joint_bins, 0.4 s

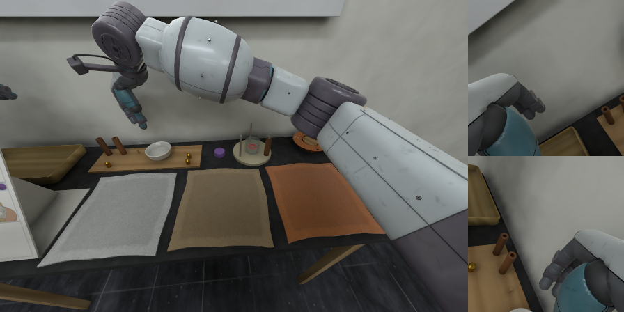R joints 124 8 -72 91 64 -80 41, 740 261 157, -1 -1 -100, 76 65 -1, 35, tips 22 30 153, 30 85 154, 5 85 154. L joints 80 68 -1 105 71 -102 15, 658 557 259, 0 0 -100, -100 0 0, 119, tips 21 13 152, 30 -130 154, 6 -130 154. Torso joints 275. Base. Head -5 42. Camera 262 -7 410, 74 -6 -67, -9 -100 0

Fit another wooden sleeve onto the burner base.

134 98 121 93 126 137 127 75 128 128 128 128 128 128 128 128 128 128 128 128 128 128 128 128 255 128 128 128 128 128 128 128 128 128 128 128 128 128 128 128
